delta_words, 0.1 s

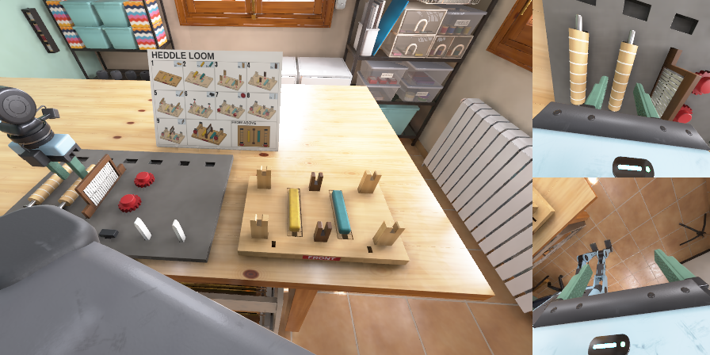R 449 203 0, 0 100 0, 91 0 -40, 110. L -509 412 424, 0 100 9, 100 0 -6, 46. Base. Head 24 45. Camera 473, 0 71 71, 100 0 0

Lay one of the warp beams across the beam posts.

L down 13 B500500500
